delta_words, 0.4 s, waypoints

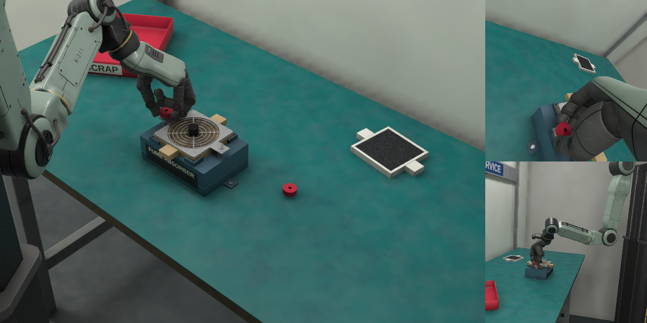R -150 894 1265, -1 100 -1, 100 1 1, 19, tips 20 37 148, 30 76 149, 8 75 149, -13 48 79. Base. Camera 992, 1 63 78, 100 -1 0

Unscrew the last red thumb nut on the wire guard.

R right 1 up 1 near 1 tipaway 1 ccw 33 close 17t501528489i499486495m499485494r500500494 B500500500
